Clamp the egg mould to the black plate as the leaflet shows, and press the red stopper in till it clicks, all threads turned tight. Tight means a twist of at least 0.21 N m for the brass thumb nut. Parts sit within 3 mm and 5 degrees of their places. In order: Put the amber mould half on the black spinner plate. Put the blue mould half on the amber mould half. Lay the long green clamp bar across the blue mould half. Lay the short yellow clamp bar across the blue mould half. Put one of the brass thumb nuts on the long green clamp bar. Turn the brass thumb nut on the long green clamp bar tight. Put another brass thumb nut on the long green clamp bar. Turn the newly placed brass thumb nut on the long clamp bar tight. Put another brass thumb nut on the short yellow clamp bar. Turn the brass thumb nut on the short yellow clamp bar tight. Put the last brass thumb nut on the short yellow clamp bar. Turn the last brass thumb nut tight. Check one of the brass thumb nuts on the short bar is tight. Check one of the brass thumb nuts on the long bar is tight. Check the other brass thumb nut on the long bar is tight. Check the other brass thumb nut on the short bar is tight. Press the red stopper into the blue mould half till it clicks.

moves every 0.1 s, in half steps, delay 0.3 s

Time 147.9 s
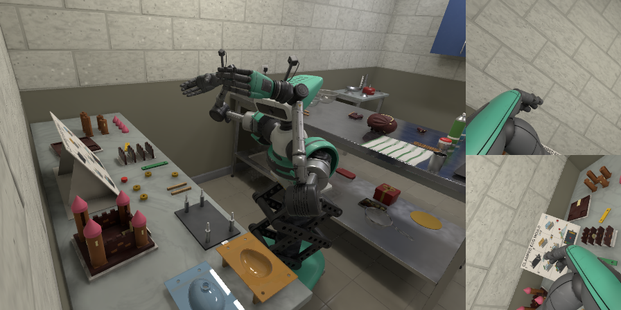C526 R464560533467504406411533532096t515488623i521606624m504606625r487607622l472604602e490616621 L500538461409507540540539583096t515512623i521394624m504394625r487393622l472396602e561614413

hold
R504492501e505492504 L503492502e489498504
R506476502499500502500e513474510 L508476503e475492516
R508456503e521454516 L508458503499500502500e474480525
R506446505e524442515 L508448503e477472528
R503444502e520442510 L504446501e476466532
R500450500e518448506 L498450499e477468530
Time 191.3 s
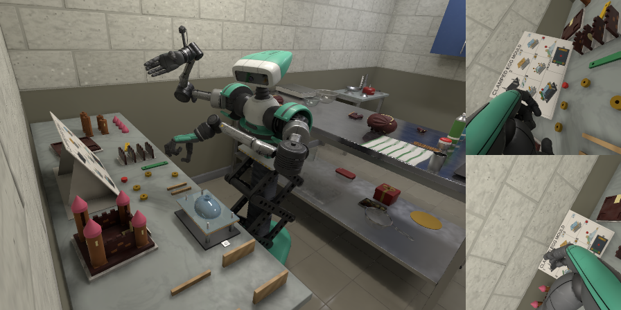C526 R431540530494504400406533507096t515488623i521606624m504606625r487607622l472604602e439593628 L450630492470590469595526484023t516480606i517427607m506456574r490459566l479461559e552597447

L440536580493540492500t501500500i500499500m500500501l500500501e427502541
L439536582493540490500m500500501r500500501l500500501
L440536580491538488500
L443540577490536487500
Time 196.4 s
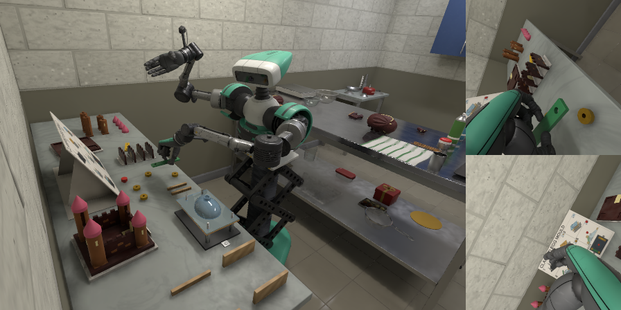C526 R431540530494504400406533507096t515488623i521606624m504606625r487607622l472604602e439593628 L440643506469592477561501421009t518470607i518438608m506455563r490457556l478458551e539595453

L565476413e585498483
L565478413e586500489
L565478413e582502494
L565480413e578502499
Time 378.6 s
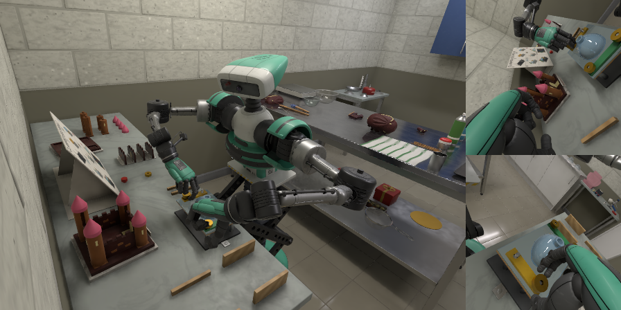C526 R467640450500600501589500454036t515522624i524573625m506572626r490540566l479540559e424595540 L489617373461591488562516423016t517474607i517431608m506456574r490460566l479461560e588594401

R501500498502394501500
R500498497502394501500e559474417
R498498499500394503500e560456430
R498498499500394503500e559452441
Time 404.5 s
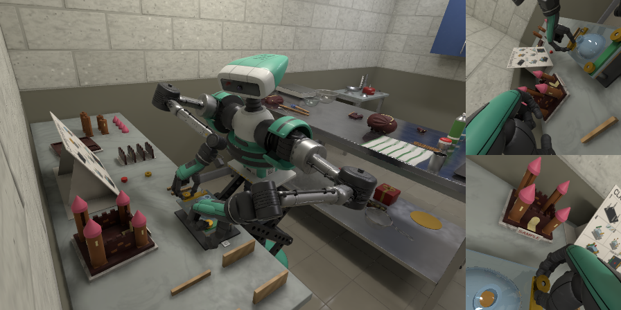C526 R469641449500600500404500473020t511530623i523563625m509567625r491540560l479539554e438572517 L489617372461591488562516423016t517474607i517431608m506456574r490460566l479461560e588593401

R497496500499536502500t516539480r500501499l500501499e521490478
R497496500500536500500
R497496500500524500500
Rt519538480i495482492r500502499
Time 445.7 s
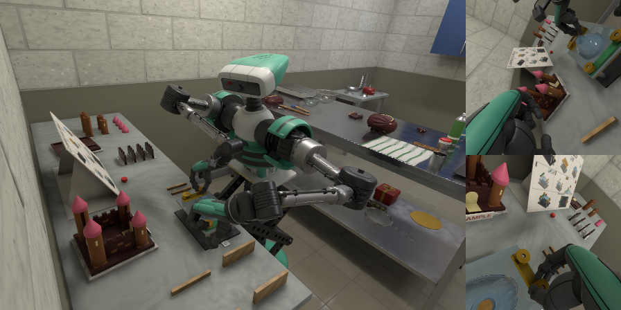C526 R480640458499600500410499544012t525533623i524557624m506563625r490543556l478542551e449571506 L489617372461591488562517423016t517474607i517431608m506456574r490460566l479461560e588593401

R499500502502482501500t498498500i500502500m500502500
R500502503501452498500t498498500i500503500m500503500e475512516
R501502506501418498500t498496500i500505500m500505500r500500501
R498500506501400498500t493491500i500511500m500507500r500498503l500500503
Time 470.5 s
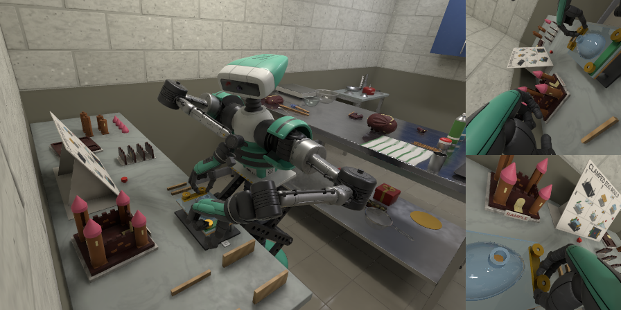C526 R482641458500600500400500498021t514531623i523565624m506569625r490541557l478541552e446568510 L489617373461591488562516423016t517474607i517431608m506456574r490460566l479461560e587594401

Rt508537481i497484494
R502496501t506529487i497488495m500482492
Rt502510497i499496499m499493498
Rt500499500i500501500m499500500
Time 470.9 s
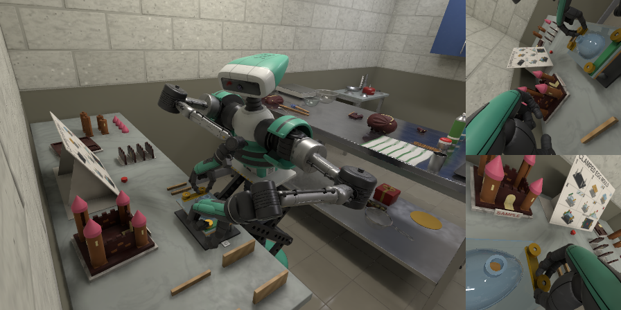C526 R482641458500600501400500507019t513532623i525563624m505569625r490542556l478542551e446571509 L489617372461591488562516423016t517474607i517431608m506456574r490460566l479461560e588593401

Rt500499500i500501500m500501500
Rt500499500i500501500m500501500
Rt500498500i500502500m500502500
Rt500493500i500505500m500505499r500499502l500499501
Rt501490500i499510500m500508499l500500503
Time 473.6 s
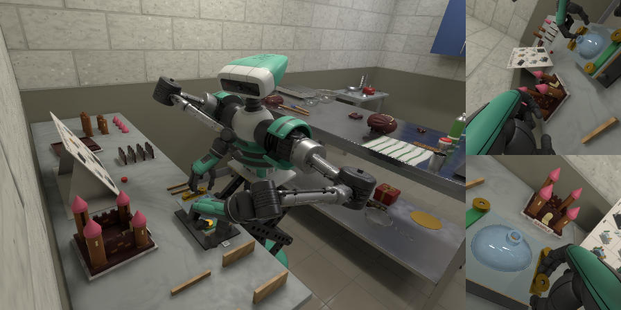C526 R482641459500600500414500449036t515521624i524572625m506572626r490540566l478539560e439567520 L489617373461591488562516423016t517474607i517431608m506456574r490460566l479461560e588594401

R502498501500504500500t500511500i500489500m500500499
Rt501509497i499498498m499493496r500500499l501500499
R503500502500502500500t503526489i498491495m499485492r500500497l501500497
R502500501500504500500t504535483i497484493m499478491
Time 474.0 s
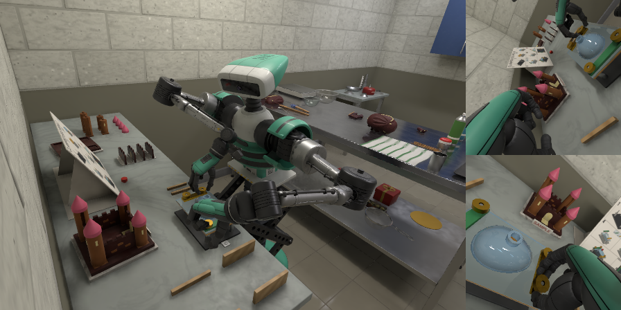C526 R482640459500600500413500450024t515528625i524566626m507568627r490540566l478539560e439567520 L489617372461591488562516423016t517474607i517431608m506456574r490460566l479461560e588594401

R500498500500508500500t503529487i498486495m499481492r500500497l501500497
R500498500500512500500t504532485i497484494m499479491r500500497l501500497
R499498502500518500500t505536482i497483493m499477489
R500498500498522499500t506538481i497482493m499476489r500500497l500500498
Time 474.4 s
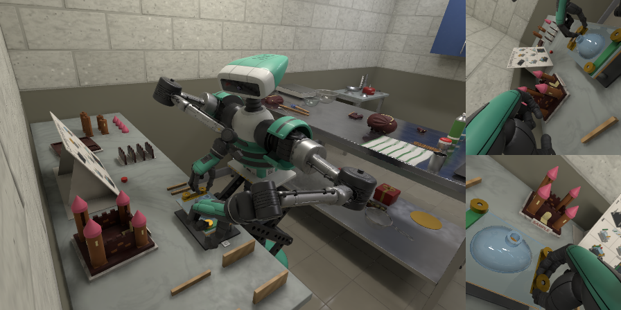C526 R482641459500600500412500452021t515531624i524565625m506568626r490540563l479539557e439567519 L489617372461591488562516423016t517474607i517431608m506456574r490460566l479461560e588594401

R500498500499526502500l500500498
R500496500500528500500t507538480r500501497l500500498
R498496499500528500500l500501498
R498498499500528500500
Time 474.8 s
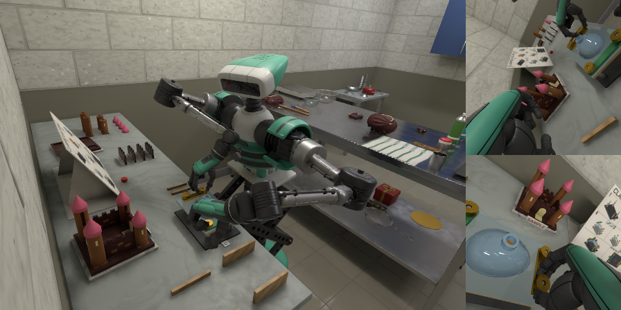C526 R482641459500600500407500463020t513531624i524564624m505568625r490540560l479539555e441568517 L489617372461591488562516423016t517474607i517431608m506456574r490460566l479461560e588594401

R498496499499528502500t509538480r499501498e514498485
R498496499500518500500
Rr500501499l500501499
hold
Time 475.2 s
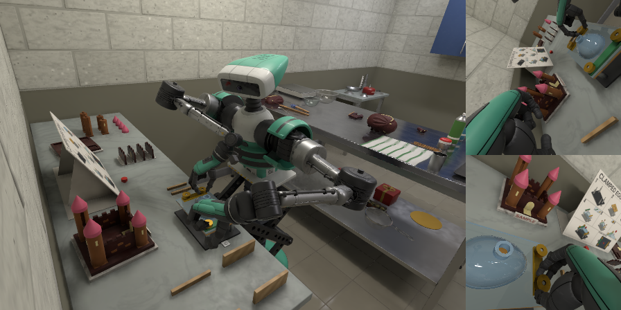C526 R482641459500600500401500483019t511531623i524564624m503567625r490541558l479540552e444569513 L489617372461591488562516423016t517474607i517431608m506456574r490460566l479461560e588594401

Rt512538480r500502499l500501499
Rt509530487i498487496m502482493r500501500
Rt503511497i499496499m501494498
Rt499500500i500501500m499500500r500499500l500499501
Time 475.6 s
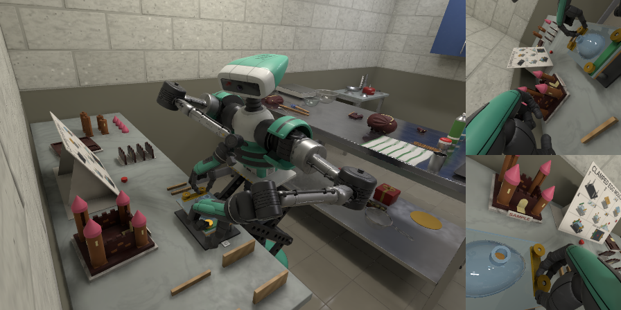C526 R482641458500600500400500490019t511531623i524563624m503567625r490542556l478541551e445569511 L489617372461591488562516423016t517474607i517431608m506456574r490460566l479461560e588593401

Rt500499500i500501500m499501500r500499500
Rt500499500i500502500m499502500
Rt501499500i500502500m500502500
Rt501494499i500506500m500505499r500499501l501500501
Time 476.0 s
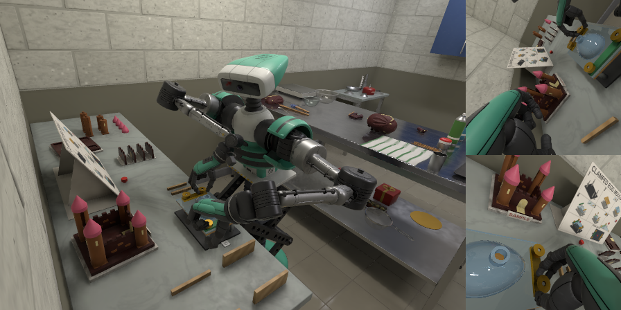C526 R482640458500600500400500490023t510529624i524565624m503568626r490542556l478541551e445569512 L489617373461591488562516423016t517474607i517431608m506456574r490460566l479461560e588593401

Rt503489500i500510501m502507500r500499502l501499504
Rt504491501i500508501m502505500r500499506l501499503
Rt503496501i500503501m502501500l500499505
Rm502499500
Rt501501500i499500500r500500502l500500504
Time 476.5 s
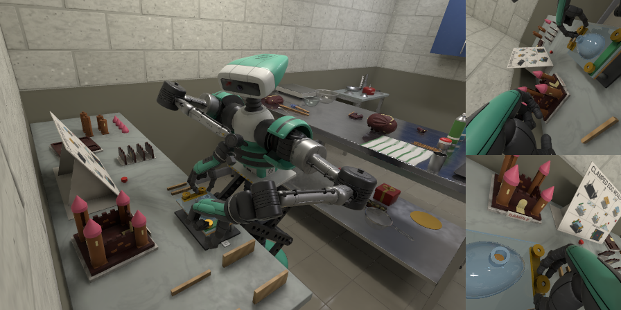C526 R482640458500600500400500491035t511523623i524571625m503574625r490541557l478540553e445569512 L489617373461591488562516423016t517474607i517431608m506456574r490460566l479461560e588593401

Ri500501500m501500500r500500502l501500502
hold
Rr500500502
Rt500503500i500497500m500497500r500500502l500500501
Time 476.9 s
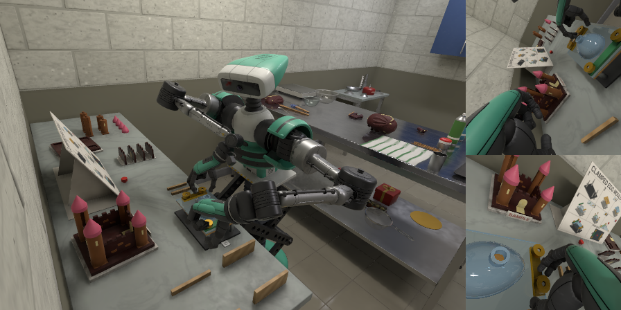C526 R482640458500600500400500491041t514519624i523575626m506575626r490541563l478539558e445569512 L489617373461591488562516423016t517474607i517431608m506456574r490460566l479461560e588593401

R502500501500498500500t501504499m500497499
R500500503500494500500t500502500m500498500
R499500504500490500500t500504499i500497499m500498499l500500499
R500500503500486500500t500499501i500500499m500500501l500500499
R500498503500474500500i500501500m500500501
R500498503500464500500m500501500
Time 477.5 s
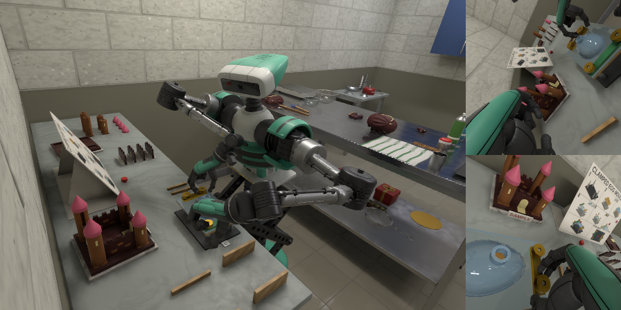C526 R482640459500600500401500488036t515522624i524572626m506572625r490540566l479539560e444569512 L489617372461591488562516423016t517474607i517431608m506456574r490460566l479461560e588593401

R502500501500474500500l500500501
R500500500
hold
hold
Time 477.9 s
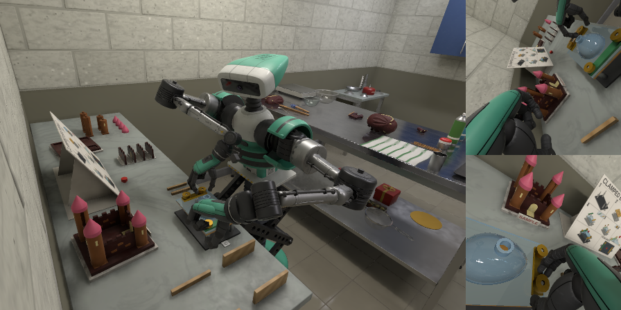C526 R482640459500600500405500470037t515521625i524573625m506572626r490540566l479539559e442568515 L489617372461591488562516423016t517474607i517431608m506456574r490460566l479461560e588593401

Rt500504500i500497500m500498500
Rt500510500i500492500m500492500
R500498500500502500500t500513500i500488500m500488500
Rt500508500i500489500m500491500
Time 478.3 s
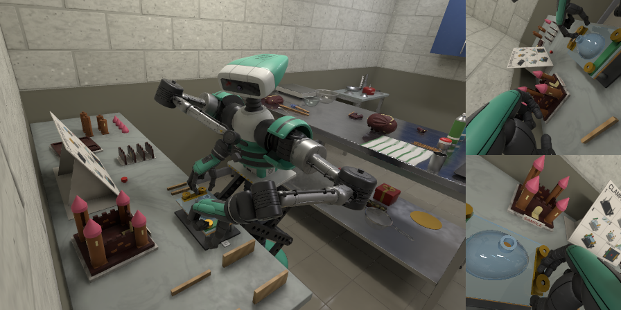C526 R482640459500600500406500467037t515521625i524573625m506573625r490541566l478539560e441568516 L489617372461591488562516423016t517474607i517431608m506456574r490460566l479461560e588593401

R502500501500502500500t501510496i499497498m500496497r500500499l501500499
R503500502500504500500t503528488i498490495m499488493r500500497l501500497
R503500502500506500500t506542478i497483492m499481490
R502498501500506500500t504534484i497484494m499483492r500500497l501500497
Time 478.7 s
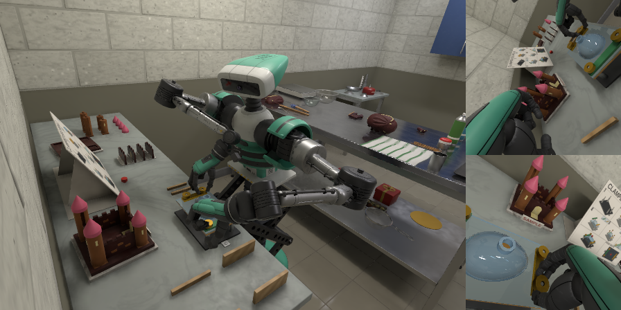C526 R482640459500600500405500468023t515528626i524565626m507567627r490541566l478539560e441568516 L489617373461591488562516423016t517474607i517431608m506456574r490460566l479461560e588593401

R499498502500512500500t504530486i497485495r500500497l501500497
R499496502500518500500t505534483i497483494m499480491
R500496500499524502500t506538480i497481493m499478490r499500497l500500498e514500485
R500498500499530502500t507538480r499500497l500500498
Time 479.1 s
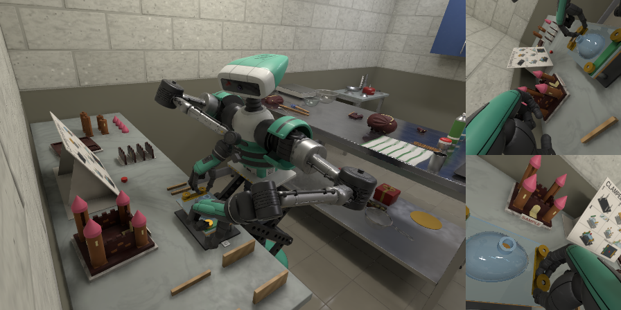C526 R483641459500600500404500471020t515532623i524565625m507569625r491540563l479539557e442568515 L489617372461591488562516423016t517474607i517431608m506456574r490460566l479461560e588593401

R498496499500534500500l500500498
R498496499500536500500t510538480r500501498l500501498e509516482
R500496500498536499500e504528481
R500496500500536500500t514539480i498484494r500501498l500501499
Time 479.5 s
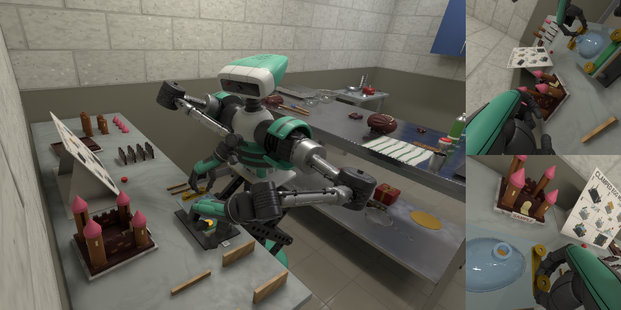C526 R482641459499600500401499487020t511531623i524564625m507569625r490540559l479539554e444569512 L489617372461591488562516423016t517474607i517431608m506456574r490460566l479461560e587594401

R500496500500536500500
R500496500499534502500
R500496500500522500500t516538480m498477489r500502499l500501499
R500496500500510500500t518538480m498476489
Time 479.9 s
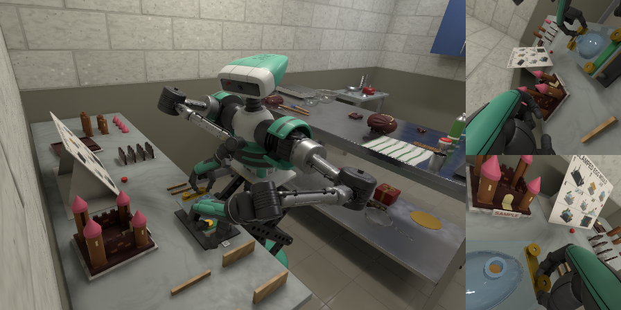C526 R482641458500600500401500513019t508532623i524563624m507569625r490541557l479540552e446573508 L489617372461591488562516423016t517474607i517431608m506456574r490460566l479461560e588594401

hold
Rt519539480
Rt508530486i497489495m497481492
Rt492501500i500499499m499494498
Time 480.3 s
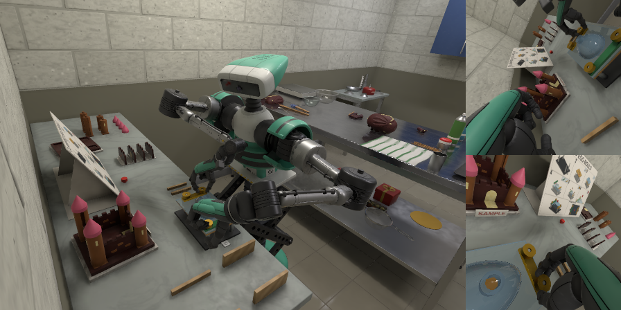C526 R482641458500600500404500529019t507532623i525562624m508570625r490543556l478541551e447575506 L489617372461591488562516423016t517474607i517431608m506456574r490460566l479461560e588594401

Rt488477508i502504501m501504501
Rt489477508i502505501m502506501
Rt489477507i501505501
Rt489479506i500504500m500504500
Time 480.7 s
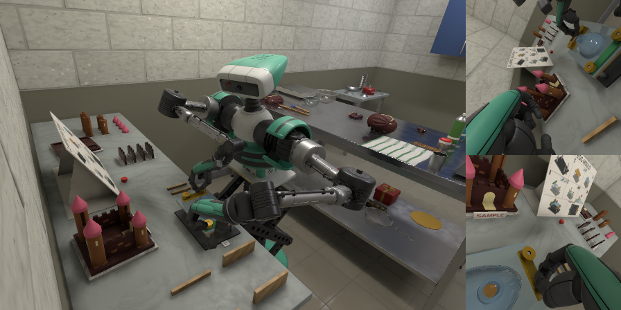C526 R481640458499600500405499530000t527552616i524559623m507565624r490543556l478541551e447575506 L488617372461591488562516423016t517474607i517431608m506456574r490460566l479461560e587594401

R507506508501498498500t487477504i500506501m500506500r500499501l500499501
Rt489479501i499509501m499509500r500499502
Rt497489501i499509501m498507500r500498506l501498505
Rt502497501m498502500r500499504l501499504
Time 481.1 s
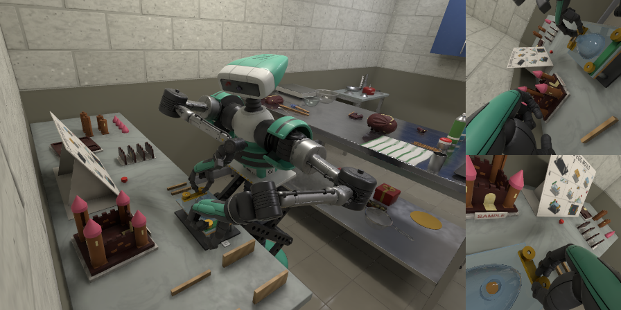C526 R482640458499600500405500530020t519533622i525564624m509572625r490543556l478541551e448574506 L489617372461591488562516423016t517474607i517431608m506456574r490460566l479461560e588594401

Rt504502501m499497500
R500498500t503502500i499501500m500496500r500498503l500500502
Rt502501500m500496500r500498503
Rm500498500r500499503l500500502
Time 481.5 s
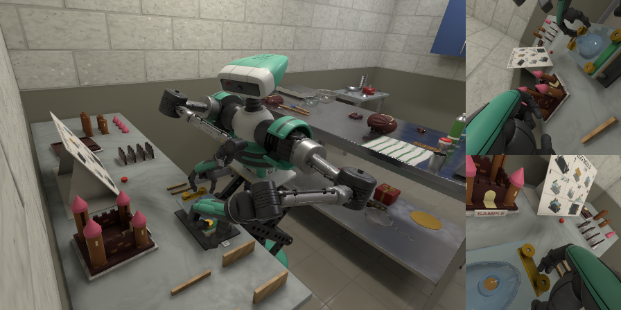C526 R482640458500600500405500530046t512516624i524574625m507580625r490541561l479539555e447575506 L489617373461591488562516423016t517474607i517431608m506456574r490460566l479461560e588594401

Rl500500502
Rt500502500i500498500m500497500r500501502l501500503
R500500500500498500500t500503500i500499500m500498500
R500500503500494500500t501509499i500497500m500496499r500501500l500500499
R500500503500490500500t500501500i500501500m500499500r500500501l500499500
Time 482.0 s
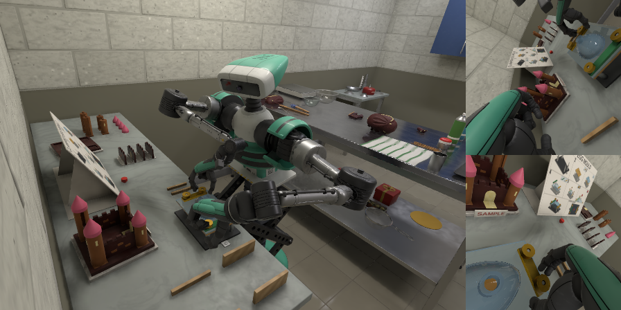C526 R482640458500600500404500530042t515518624i523575625m506575625r490539564l478539558e447575506 L489617373461591488562516423016t517474607i517431608m506456574r490460566l479461560e588594401

R500500503500482500500t500506499i500497500m500496499r500500499l500500499
R500502503500458500500t500497500i500499500m500500501r500500501l500500501
R499502504500432500500e481464536
R499500504501420498500m500502501e478456546
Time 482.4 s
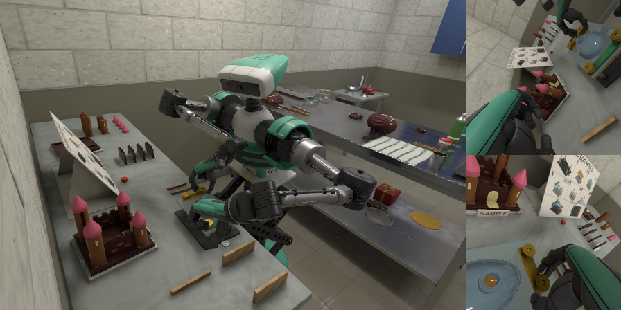C526 R482640458500600500403500526034t515524624i523573625m506572625r490540565l479539559e447574507 L489617372461591488562516423016t517474607i517431608m506456574r490460566l479461560e588594401

R500498503501416498500m500501500
R503500502500416500500e455502556
R502500501500422500500
R499498502500452500500
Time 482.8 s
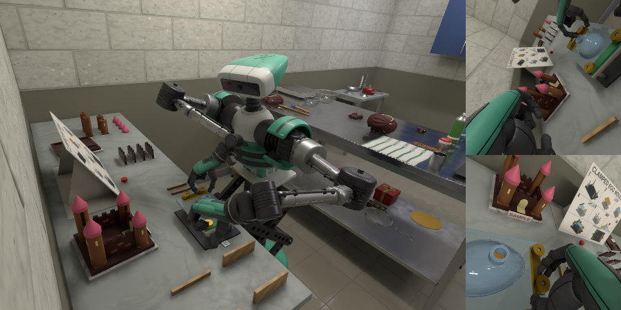C526 R482641459500600500402500482035t515522624i523572625m506572626r490540566l478539559e443569513 L489617372461591488562516423016t517474607i517431608m506456574r490460566l479461560e588593401

R499496502500484500500
R502500501
hold
Rt500502501i500498501m500497500
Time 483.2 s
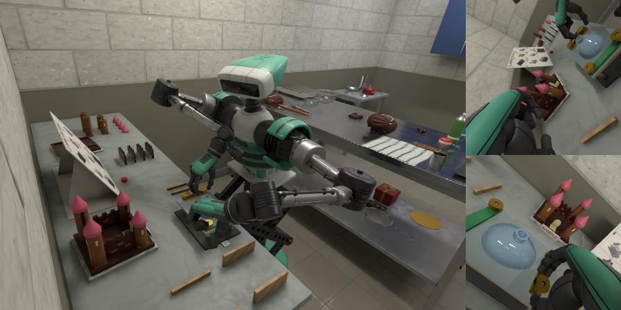C526 R482640459500600500424500435036t515521624i523572625m506573625r490540566l478539559e435569524 L489617372461591488562516423016t517474607i517431608m506456574r490460566l479461560e587594401

Rt500507501i500493501m500491500
R502498501500502500500t500511500i500488500m500488500
Rt500512500i500493500m500492500
R503498502500502500500t500502500m500500499
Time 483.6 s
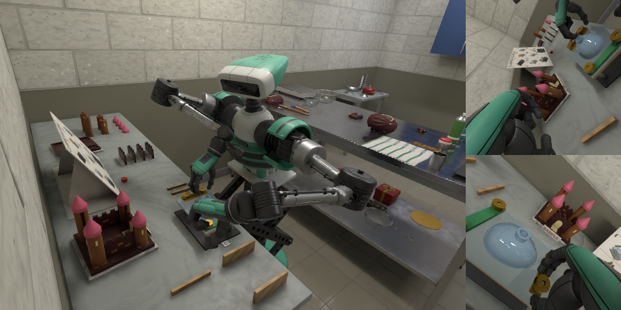C526 R482641459500600500425500434036t515521624i523572625m506572626r490540566l478539559e435569524 L489617372461591488562516423016t517474607i517431608m506456574r490460566l479461560e588594401

R503498502500504500500t501516495i499490497m499489495r500500499l500500499
Rt503532486i497482493m499480491r500500497l501500497
R502498501500504500500t506543477i496475489m498473487
R500498503500506500500t506541478r500500497l501501497
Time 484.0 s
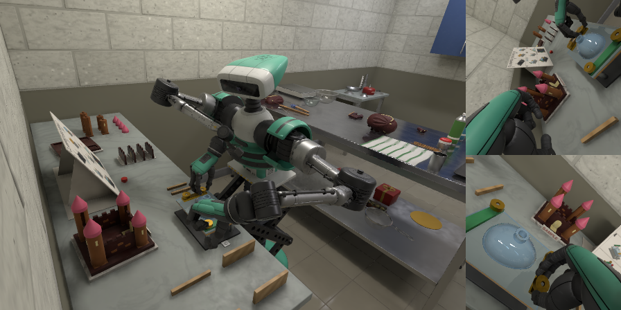C526 R482640459500600500424500435024t515528625i524565626m507568627r490540566l478539559e435569524 L489617372461591488562516423016t517474607i517431608m506456574r490460566l479461560e587594401

R500498503500512500500t506542478i496476490m496473487r500500497l501500498
R503498502500518500500t506543477l500500498
R502498501500524500500r500500497l500500498
R500498503500530500500
